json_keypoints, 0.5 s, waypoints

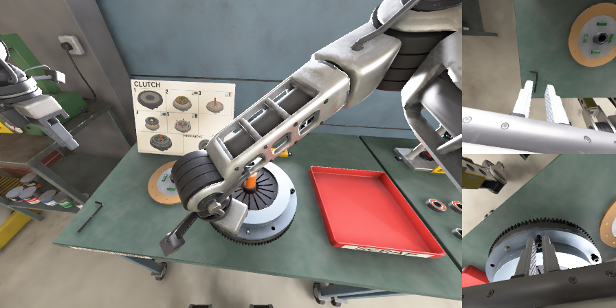R 269 20 122, 15 -9 -98, 49 87 0, 12. L 419 420 232, 0 0 -100, -34 -94 1, 22. Base. Head 0 45. Camera 121 0 490, 71 0 -71, 0 -100 0
{"right": {"points": [250.9, 30.6, 240.0, 261.6, 6.0, 122.0, 277.2, 33.7, 121.9]}, "left": {"points": [419.8, 420.2, 352.1, 412.1, 400.1, 232.2, 426.3, 439.3, 232.0]}, "base": [0.0, 0.0, 0.000], "head": [0.001, 0.786]}

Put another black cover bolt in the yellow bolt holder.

{"right": {"points": [283.6, 14.6, 308.4, 296.6, -4.5, 190.2, 306.3, 13.0, 190.1]}, "left": {"points": [419.7, 420.2, 352.2, 412.1, 400.1, 232.3, 426.2, 439.3, 232.0]}}
